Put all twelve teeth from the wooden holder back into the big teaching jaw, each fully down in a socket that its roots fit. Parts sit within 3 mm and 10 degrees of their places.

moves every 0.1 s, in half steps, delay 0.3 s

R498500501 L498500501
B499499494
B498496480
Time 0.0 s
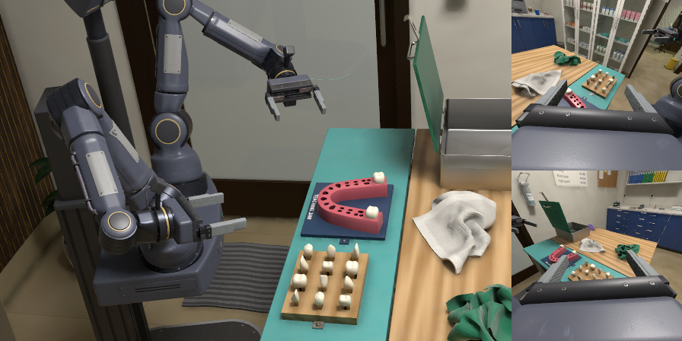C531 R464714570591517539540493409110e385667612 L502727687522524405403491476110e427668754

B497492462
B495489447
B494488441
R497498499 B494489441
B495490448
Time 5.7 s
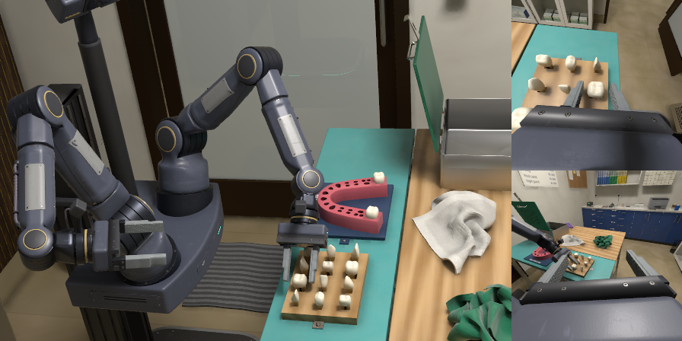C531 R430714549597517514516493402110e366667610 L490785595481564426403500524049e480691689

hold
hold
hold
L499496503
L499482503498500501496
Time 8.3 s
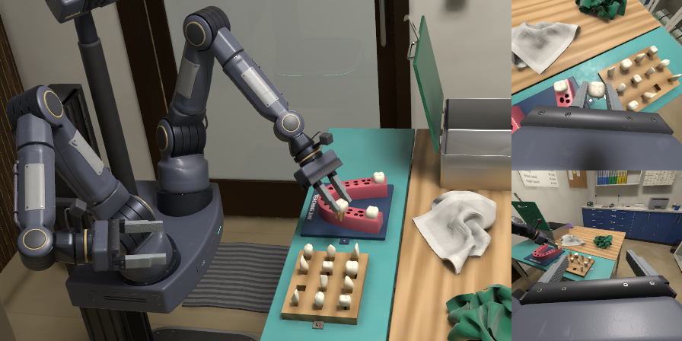C531 R430714549597517514516493402110e366667610 L522766638549573452429500429031e451668702

L526516537494480492500
L516522524498490494500
L508520514
L502514504
L498506501
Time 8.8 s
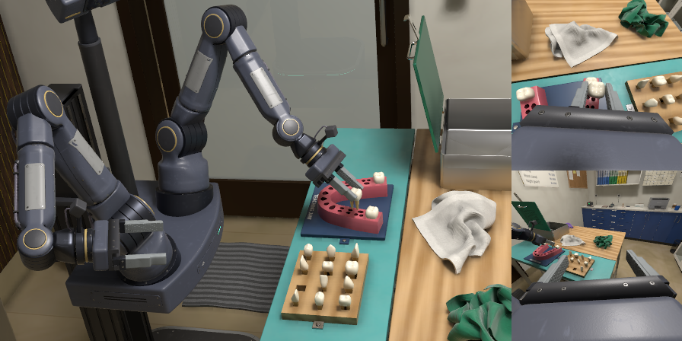C531 R430714549597517514516493402110e366667610 L532768652567565464452500412031e461672715

hold
hold
hold
hold
L501508502
L503518501501500502500
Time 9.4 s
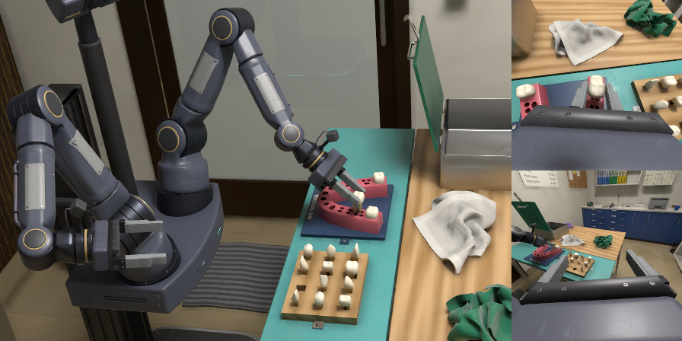C531 R430714549597517514516493402110e366667610 L533772654568564465454501411031e465674715

L502528499
L499530498
L498530501
L499526503
L496518502
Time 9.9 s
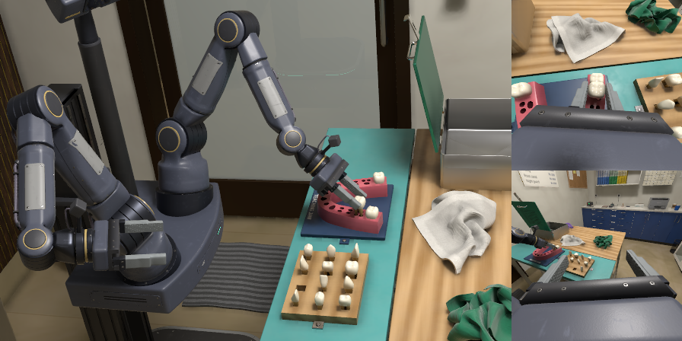C531 R430714549597517514516493402110e366667610 L534776653568565465454501411031e468676715

L498510501500500500510
L499504503500500500508
L499502503
hold
hold
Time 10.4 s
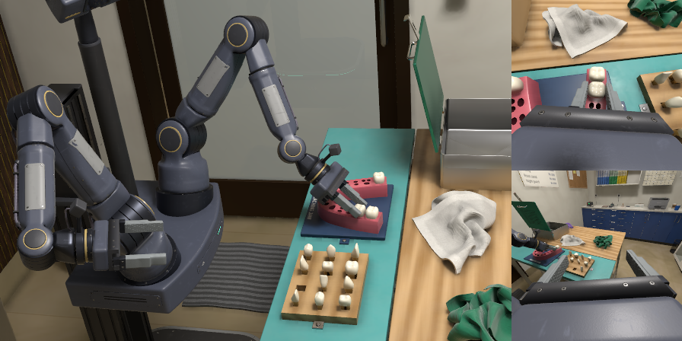C531 R430714549597517514516493402110e366667610 L534781653568565465454501411031e473680714

hold
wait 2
L498484501
L497466499500502500500
L496452491500510500500
L493444479499518498500
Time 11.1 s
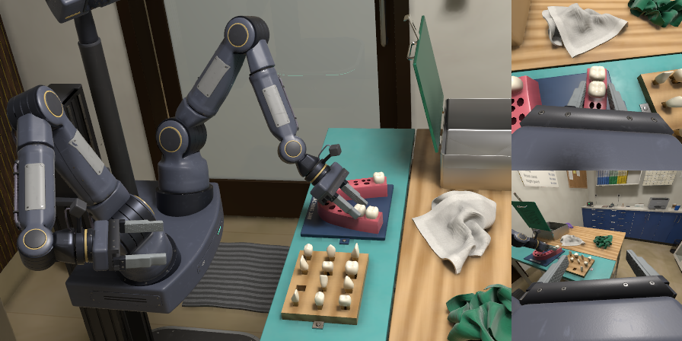C531 R431714549597517514516493402110e366667610 L534782654568565465454501411039e473680715

L487452453497528499500
L482466430498534501504
L479482418500538500500
L478490414499540498500
L478496416497538499500
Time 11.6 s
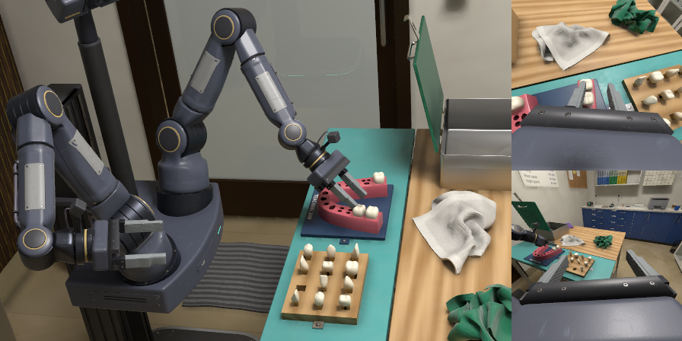C531 R430714550597517514516493402110e366667610 L532770646562564454440500420039e466675717

L477498417497538499500
L476498415497540499500
L477498412497540499500
L478498414498538501500
L475498413500540500500
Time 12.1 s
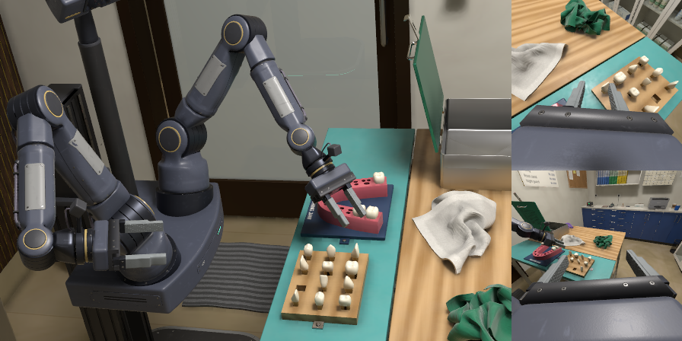C531 R430714549597517514516493402110e366667610 L526768623542563435416500446043e472679713

L477498417499540498500
L477498417497540499500e538546461
L477500418498538501500e536550457
L479504418498538501500e532554446
L477510417498538501500
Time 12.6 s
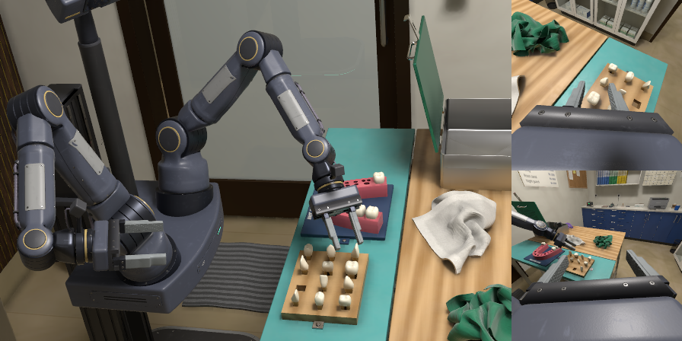C531 R430714549597517514516493401110e366667610 L520768599516563424402501480043e481687704

L477520423497538499500
L483538442497532499500
L490552465498524501500
L494554485498514501500
L498546496
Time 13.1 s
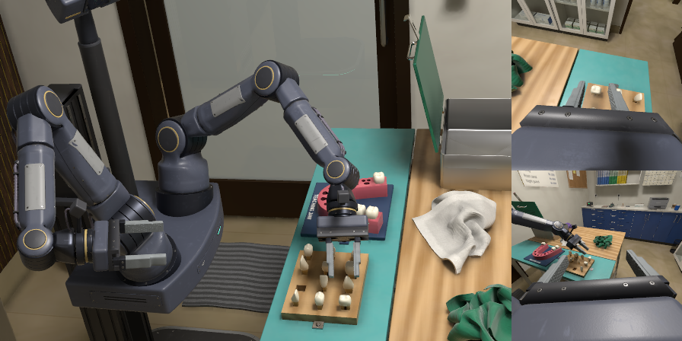C531 R431714549597517514516493401110e366667610 L515772577488562423401500515043e489702689

L499530503
L499516503
hold
L499500503
hold
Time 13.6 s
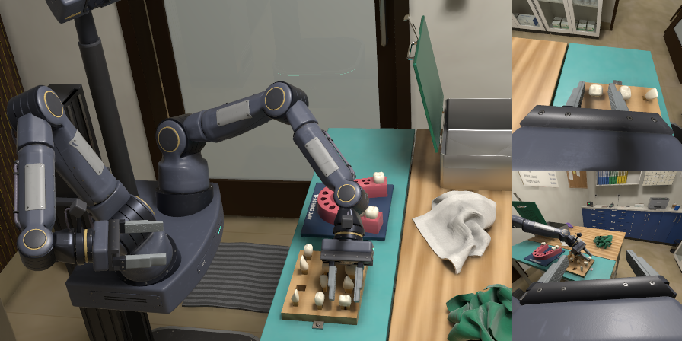C531 R430714549597517514516493402110e366667610 L514784574481562423403500524043e493715683

hold
hold
hold
L499500503500500500479
hold
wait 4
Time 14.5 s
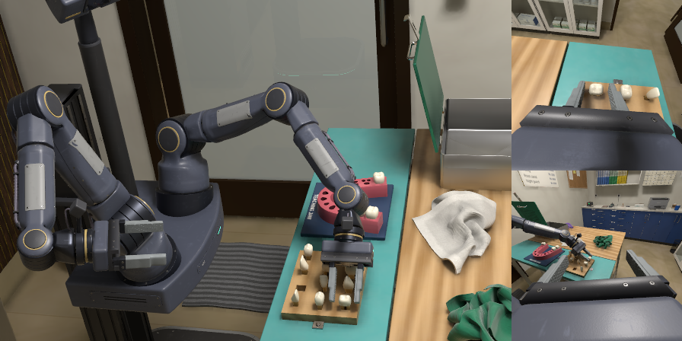C531 R430714549597517514516493402110e366667610 L514785574481562423403500523043e493715683

L499496503
L499484503
L499468503
L499446503500496500500
L501432508500488500500
L503432529500478500500
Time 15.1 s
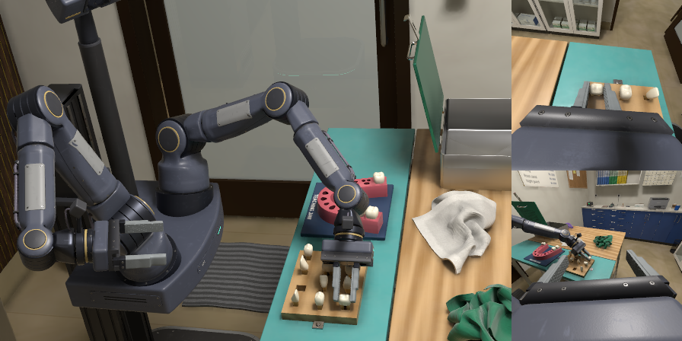C531 R431714549597517514516493402110e366667610 L514784574481562423403500523026e493715683

L507442553499468498500
L511460575500464500500
L513478585500464500500
L514490587500464500500
L512496586500464500500
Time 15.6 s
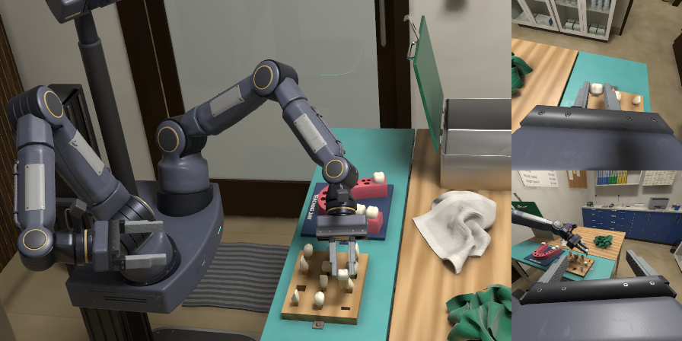C531 R430714549597517514516493402110e366667610 L515768580494561421400500508026e487699690

L512498586500464500500
L513498590500462500500
L512500588500464500500
L512500588500464500500
L512498588500464500500
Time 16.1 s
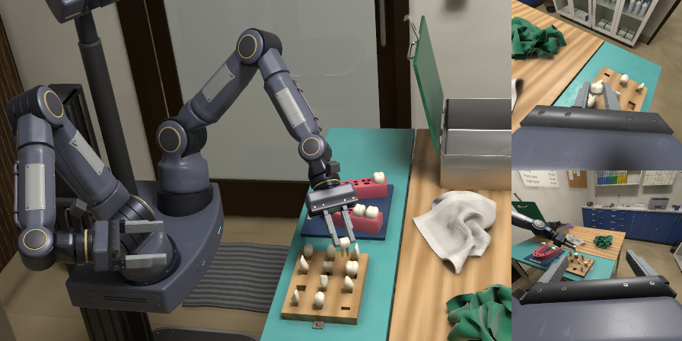C531 R431714549597517514516493402110e366667610 L519766603521561424404500474026e479686707

L512498588502462499500
L512498586502462499500e457470516
L513500585500464500500e460474512
L513502585500464500500e465478514
L512504586500464500500e469482515
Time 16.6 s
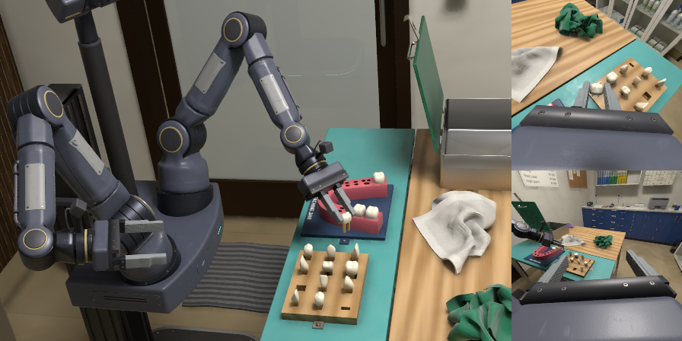C531 R431714549597517514516493402110e366667610 L523766627546561435418500442026e470678718

L512508582500466500500e479488511
L512512571500470500500e489494509
L508520551500478500500e505504507
L503526533500488500500
L501522517
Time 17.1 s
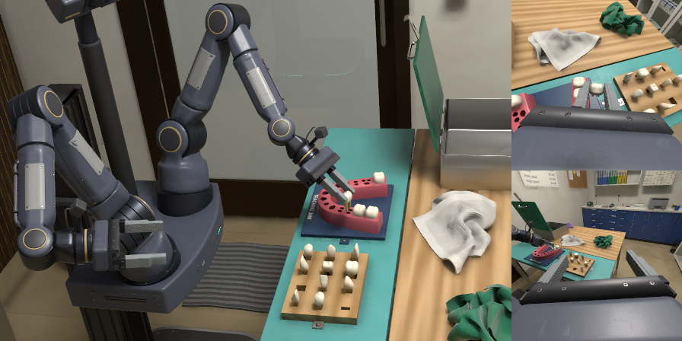C531 R430714549597517514516493402110e366667610 L526766649564561453441500419026e462673722

L500514504
L500506500
hold
hold
hold
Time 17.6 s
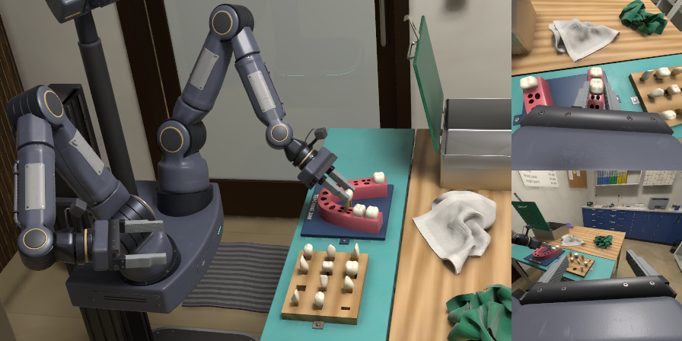C531 R430714549597517514516493402110e366667610 L527772657569561461451500413026e465675723

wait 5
L498508501502500499500
L497518499
L498526501
L499530503
L498528501
L498524501
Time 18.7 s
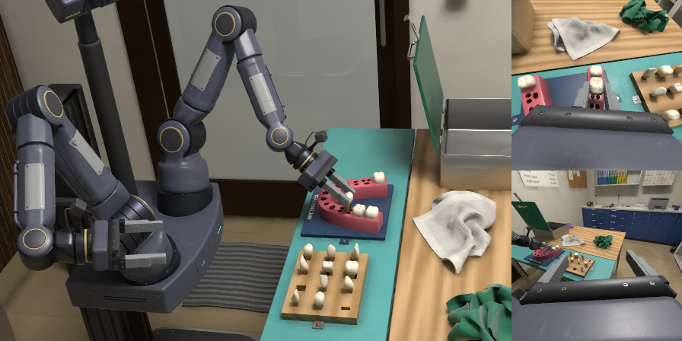C531 R430714549597517514516493402110e366667610 L527774657569561461450501413026e467676723

L498518501
L500510500500500500510
L500504500500500500508
hold
hold
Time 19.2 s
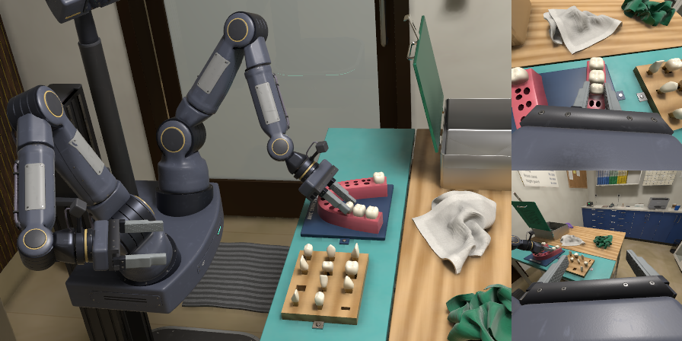C531 R430714549597517514516493402110e366667610 L527781657569561461450501413026e473681722

hold
hold
hold
hold
L499486503
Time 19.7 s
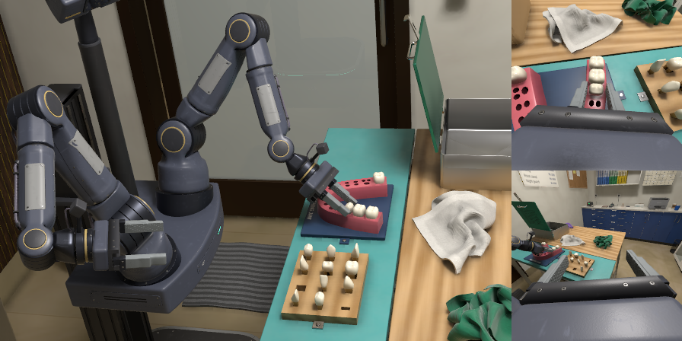C531 R430714549597517514516493402110e366667610 L528782657569561461450501413034e474681721

L498470501
L491452495500496500500
L485444485500494500500
L468450464501490502500
L450466443501486502509
L441482431501486502500
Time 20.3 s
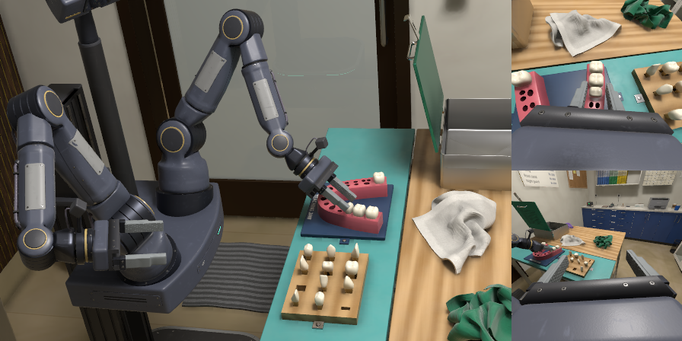C531 R431714550597517514516493402110e366667610 L527776656569561462451501413034e469677722

L439494430501484502500
L439500430501484502500
L440504432501486502500
L440514432499486503500
L446526436499486503500
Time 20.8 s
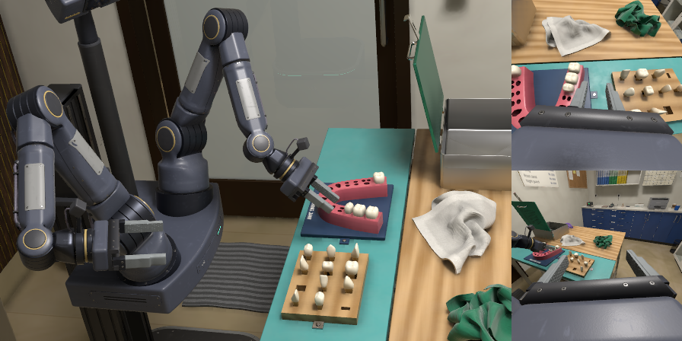C531 R430714549597517514516493401110e366667610 L515768641572562471462501408038e461672708

L459544452501488502500
L478556477501492502500
L491554493498496501500
L498544501
L499528503500500500500
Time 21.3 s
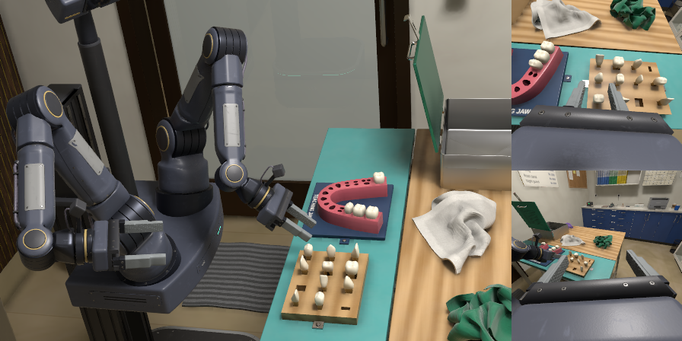C531 R430714549597517514516493401110e366667610 L500774624574564480474501403043e461677686

L501514502
hold
L499500503
hold
hold
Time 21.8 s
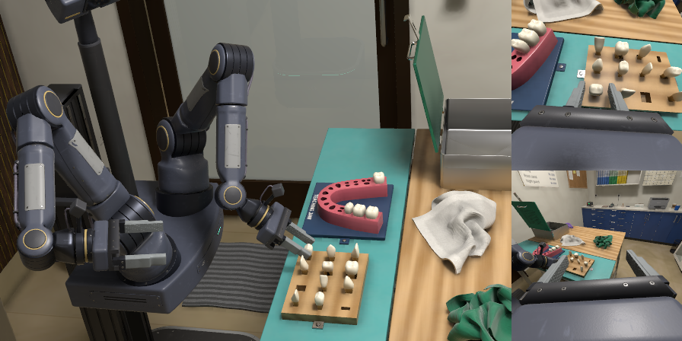C531 R430714549597517514516493401110e366667610 L499784623574564482476500403043e464683678

hold
hold
L499500503500500500480
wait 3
L499496503
L499484503
L499470503500500500496
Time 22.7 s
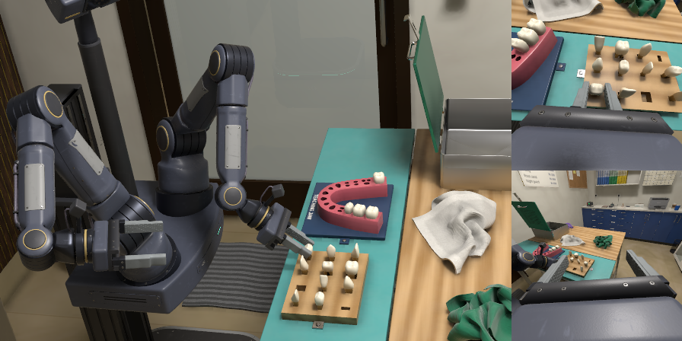C531 R430714549597517514516493402110e366667610 L499785623574564482476500403026e464683677

L500450504500498500500
L504432509
L517430532500494500500
L531438559499490498500
L542460580499490498500
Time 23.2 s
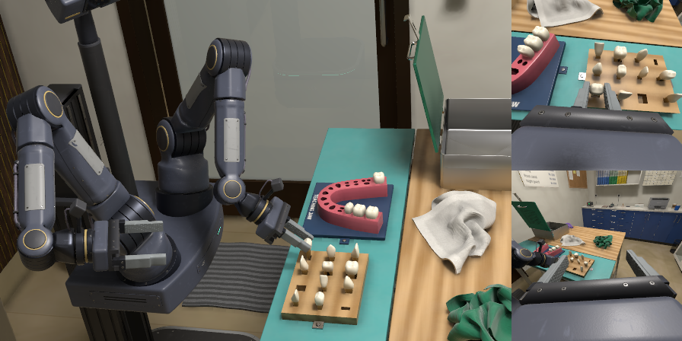C531 R430714549597517514516493402110e366667610 L499779623574564482476500403026e462679682

L546480587500490500500
L551494592500488500500
L549498592500490500500
L549500592500490500500
L548498591500490500500
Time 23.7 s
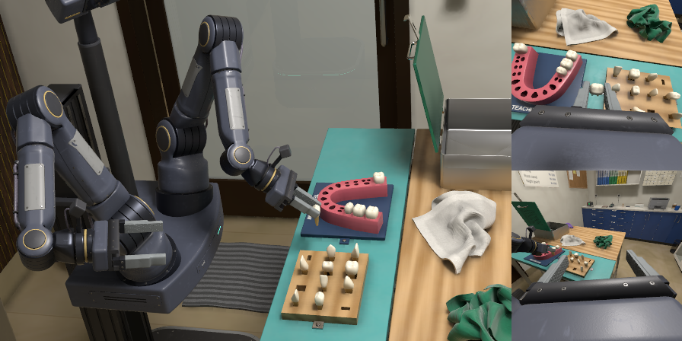C531 R430714549597517514516493402110e366667610 L508766638576564488484500401026e459672700

L549498594500488500500
L549498594500488500500
L548500591500490500500
L548502591500490500500
L544508581500490500500
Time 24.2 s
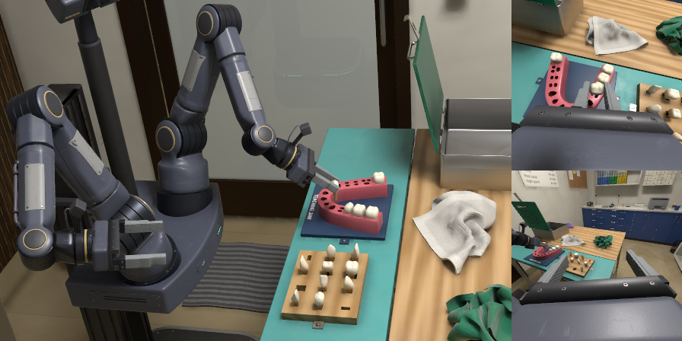C531 R430714549597517514516493402110e366667610 L522766665576564496494500400026e456670717

L538512571499492498500
L526520552
L516526533500498500500
L506522515
L502512504
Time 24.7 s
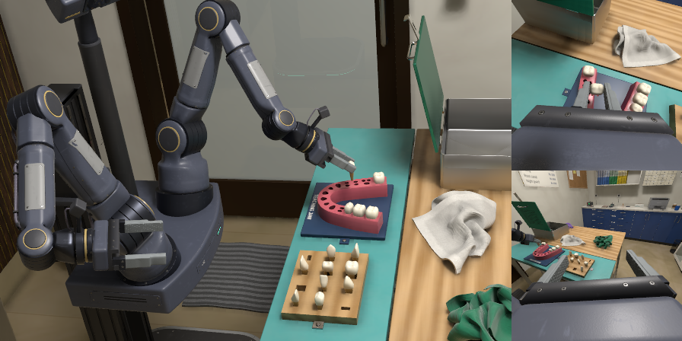C531 R430714549597517514516493402110e366667610 L533767685577564501502500400026e456670724

L498506501
hold
hold
hold
hold
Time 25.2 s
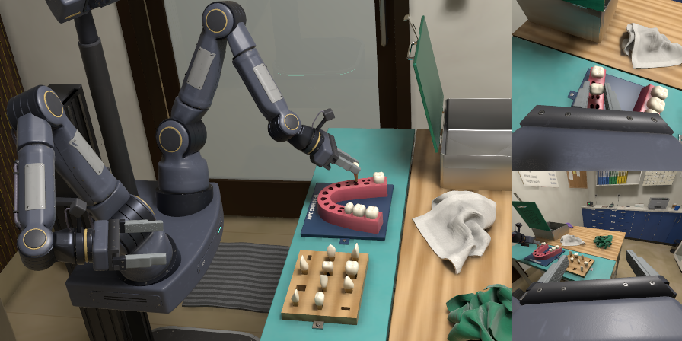C531 R430714549597517514516493402110e366667610 L536772689576564502503500400026e460672724

L498508501497498497500
L496516502494498496500
L498524501
L498530501
L498530501
L498526501
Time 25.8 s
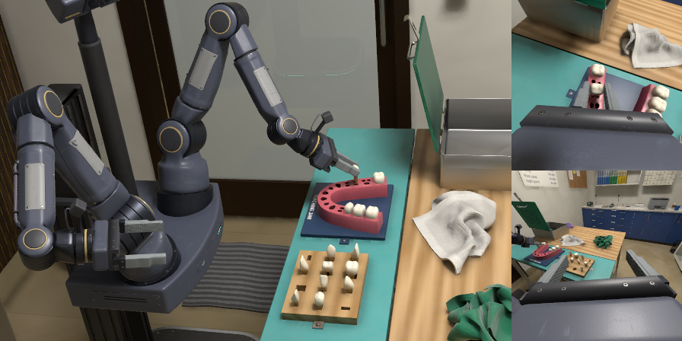C531 R430714549597517514516493402110e366667610 L535775689578563501504497400026e462673724

L499518503
L499510503500500500510
L498504501500500500508e503500490
hold
hold
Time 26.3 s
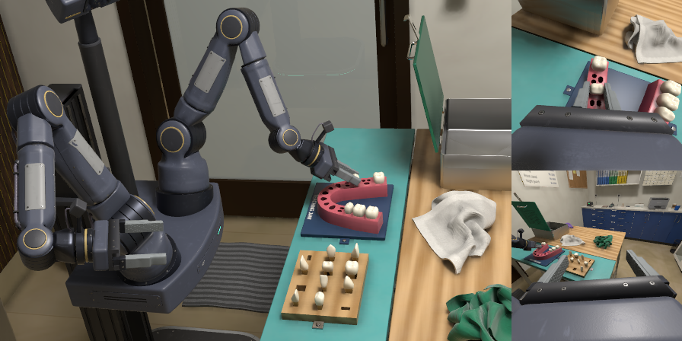C531 R430714549597517514516493402110e366667610 L535781690578563501504497400026e468677723

hold
hold
hold
hold
L500484500
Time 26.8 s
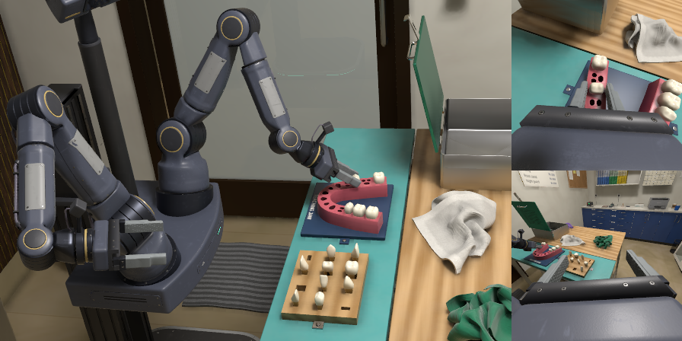C531 R430714549597517514516493402110e366667610 L535782689578563501504497400034e468677721

L499470498
L497456486500502500500
L493450466500504500500
L489460437500506500500
L487478410500508500515
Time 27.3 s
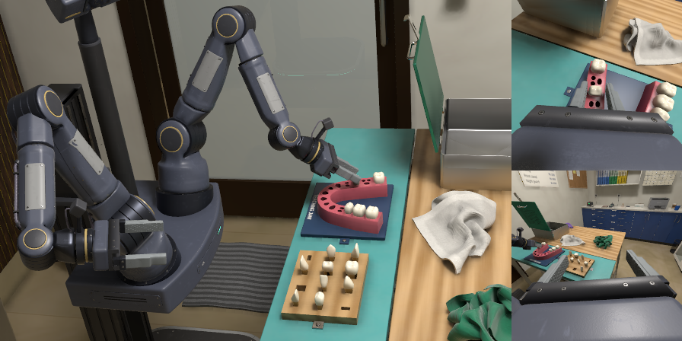C531 R430714549597517514516493402110e366667610 L535778689578563501504497400034e466675722

L485492400503508501500
L485496394503510501500
L483498397500510500500
L484500398500510500500
L484500398500510500500
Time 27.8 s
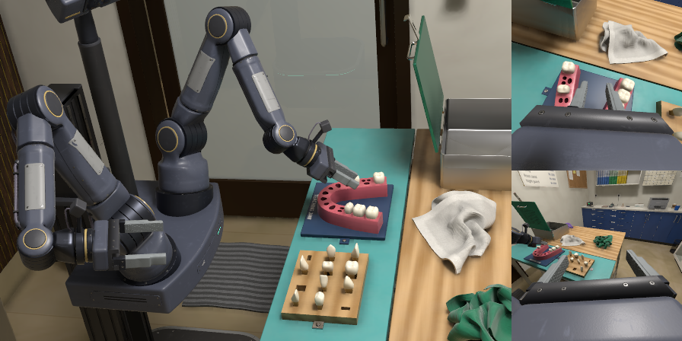C531 R430714549597517514516493401110e366667610 L532771668577564497497499400034e462673715

L483498397500510500500
L483498397500510500500
L485498400500510500500
L484498398500510500500
L485500400500508500500
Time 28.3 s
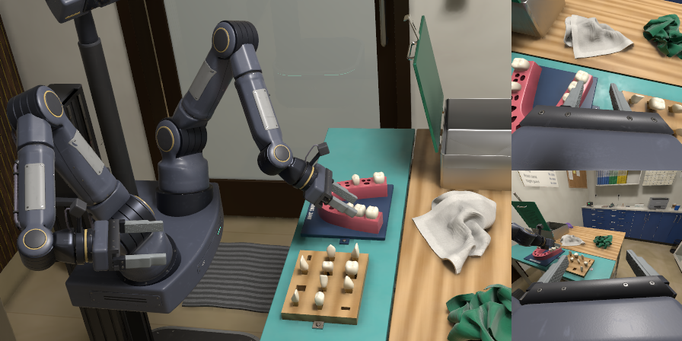C531 R430714549597517514516493401110e366667610 L528771640576564490488499401049e467677699

L483506397500510500500
L484514403500510500500
L488530423500508500500
L493546451500506500500
L495550478499504498500
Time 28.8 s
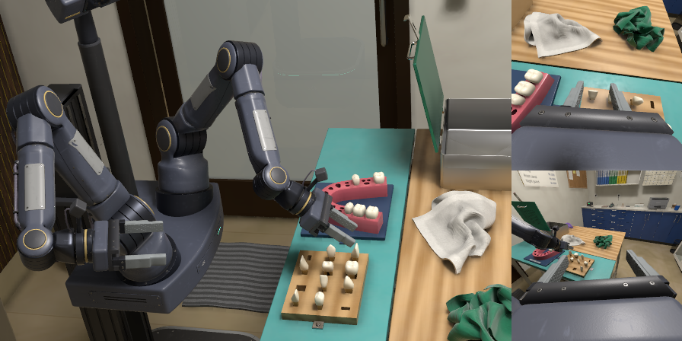C531 R430714549597517514516493401110e366667610 L525772612575564484480500402049e469683683

L498542494
L498528501
L499516503
hold
hold
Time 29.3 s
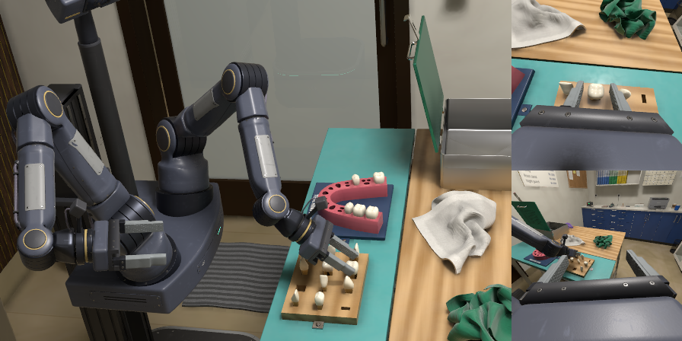C531 R430714549597517514516493401110e366667610 L523783602575564482476500403049e471692671

hold
hold
hold
L499498503500500500480
hold
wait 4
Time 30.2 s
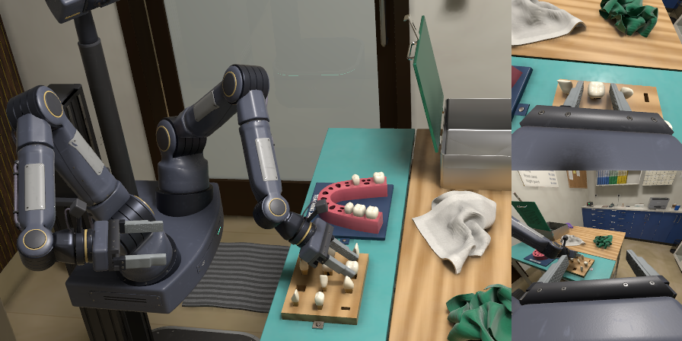C531 R430714549597517514516493402110e366667610 L523785602575564482476500403049e471694670

L499492503
L499478503500500500496
L499458503
L500436504500498500500
L503428523500496500500
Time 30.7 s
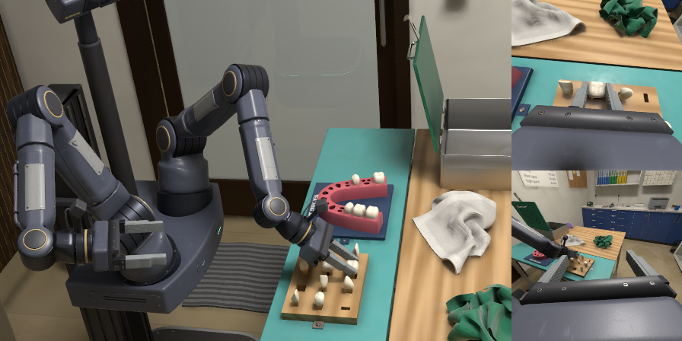C531 R430714549597517514516493402110e366667610 L523784603575564482476500403032e471693670

L511432554500494500500
L519450583500492500500
L521472597500492500500
L520490602500492500500
L522496601500492500500
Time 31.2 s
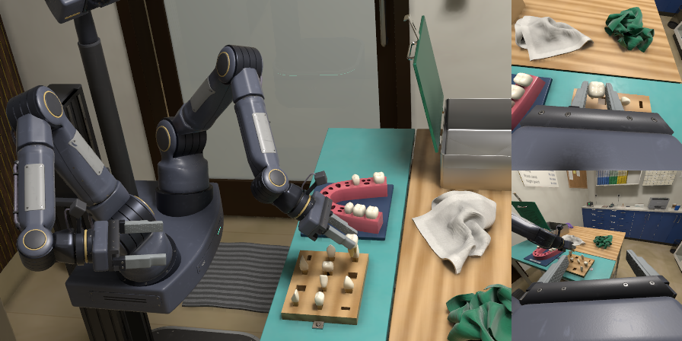C531 R430714549597517514516493402110e366667610 L525768610575564484479500402031e469685679

L523498603500492500500
L523498603500492500500
L521500604500492500500
L521500604500492500500
L522498606500492500500
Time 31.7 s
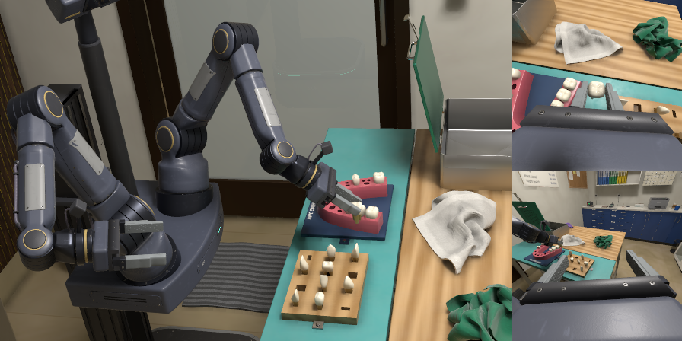C531 R430714549597517514516493402110e366667610 L531766637576564490486500401031e467677697

L523498603500492500500
L524500605500492500500
L523500603500492500500
L520504602500492500500
L518510590500494500500
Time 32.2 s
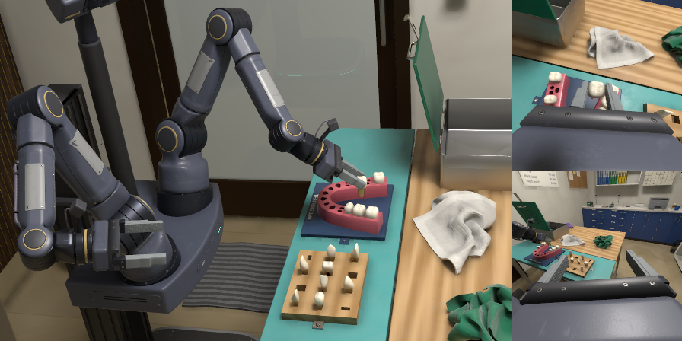C531 R430714549597517514516493402110e366667610 L537766665576564495493500400031e463673713

L515516569500494500500
L511524547
L504524524
L499518509
L499508503
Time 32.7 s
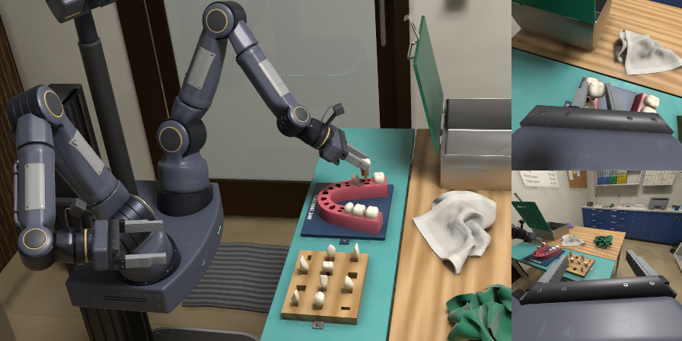C531 R430714550597517514516493402110e366667610 L542769688577564499499500400031e460672724

L500502500
hold
hold
L498498501
hold
hold
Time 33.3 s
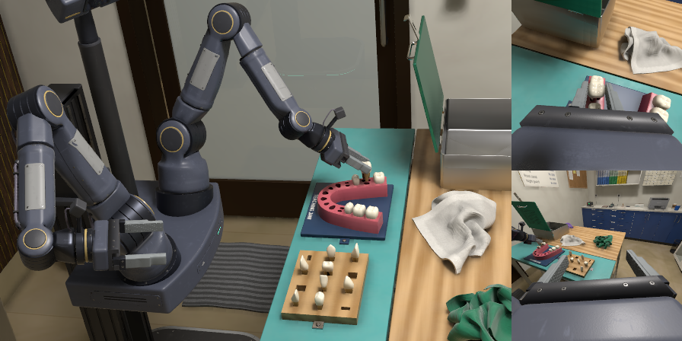C531 R430714549597517514516493402110e366667610 L543772689577564500499500400031e463674725

L498508501
L498518501501500502500
L498526501
L501528502
L499528503
L498524501
L498518501
L498510501500500500510
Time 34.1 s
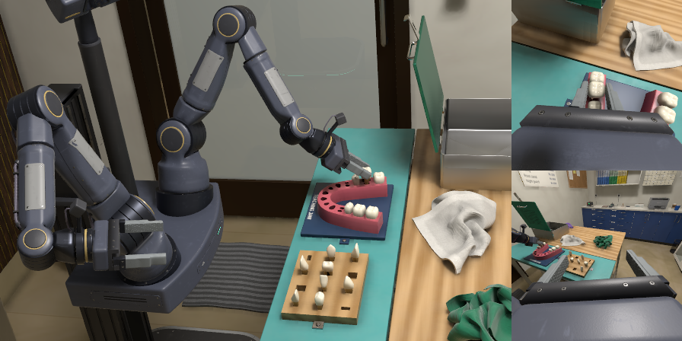C531 R430714549597517514516493402110e366667610 L543777689576565500499500400031e467676724

L498504501500500500508
hold
hold
hold
hold
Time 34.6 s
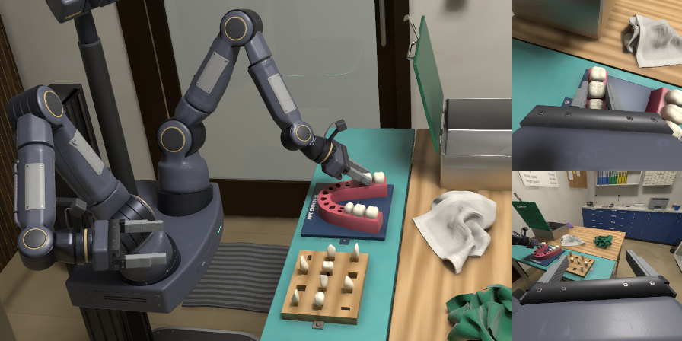C531 R430714549597517514516493402110e366667610 L543782689576565500500500400040e470679723

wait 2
L498484501
L498468501
L495456493500508500500
L488454481500516500500
L477466464500526500500
